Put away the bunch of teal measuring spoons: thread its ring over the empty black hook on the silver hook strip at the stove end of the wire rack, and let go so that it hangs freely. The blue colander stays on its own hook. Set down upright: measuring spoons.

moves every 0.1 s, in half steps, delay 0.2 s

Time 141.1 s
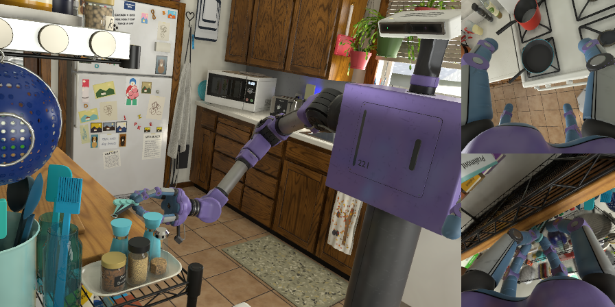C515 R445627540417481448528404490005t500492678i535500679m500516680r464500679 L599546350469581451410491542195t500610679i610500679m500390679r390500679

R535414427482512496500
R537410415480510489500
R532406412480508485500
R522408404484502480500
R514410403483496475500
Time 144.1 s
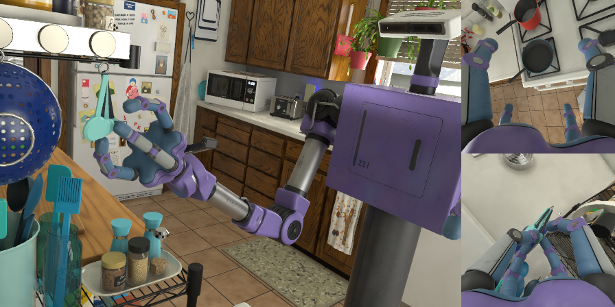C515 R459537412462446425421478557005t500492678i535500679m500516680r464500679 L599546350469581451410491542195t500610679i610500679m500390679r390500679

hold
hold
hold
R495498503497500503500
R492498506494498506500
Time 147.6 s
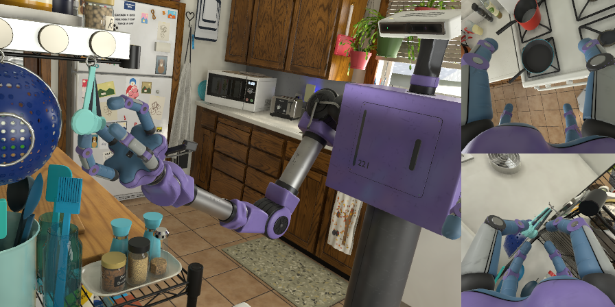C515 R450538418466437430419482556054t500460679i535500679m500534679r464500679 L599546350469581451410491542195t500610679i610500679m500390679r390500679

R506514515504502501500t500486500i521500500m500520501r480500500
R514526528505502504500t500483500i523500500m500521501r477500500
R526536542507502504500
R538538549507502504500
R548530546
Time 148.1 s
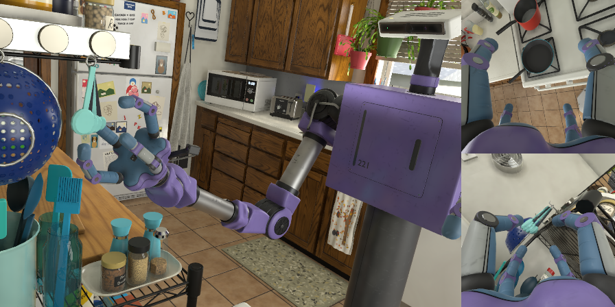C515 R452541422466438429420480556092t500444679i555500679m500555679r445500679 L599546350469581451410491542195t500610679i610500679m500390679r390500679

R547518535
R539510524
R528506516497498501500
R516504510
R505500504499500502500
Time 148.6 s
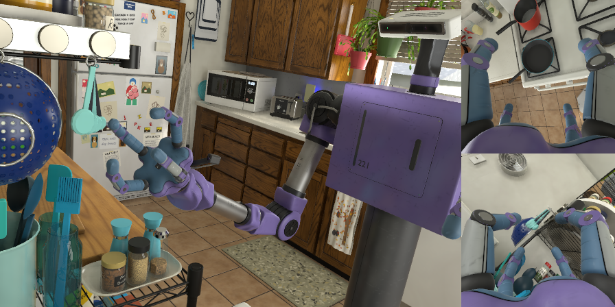C515 R463548432466440428421477557100t500441679i560500679m500560679r440500679 L599546350469581451410491542195t500610679i610500679m500390679r390500679

hold
hold
hold
hold
hold
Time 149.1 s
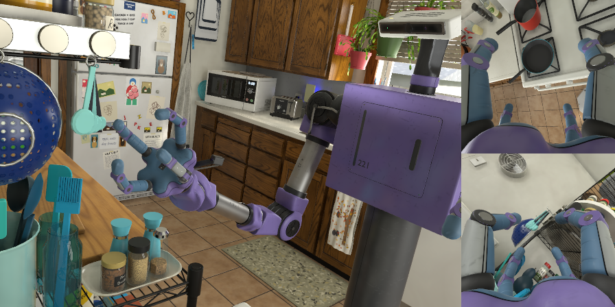C515 R465548433467439428421477556100t500441679i560500679m500560679r440500679 L599546350469581451410491542195t500610679i610500679m500390679r390500679

hold
hold
hold
hold
hold
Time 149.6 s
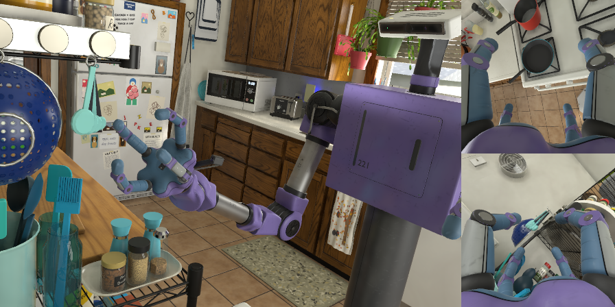C515 R465548433467439428421477556100t500441679i560500679m500560679r440500679 L599546350469581451410491542195t500610679i610500679m500390679r390500679

done
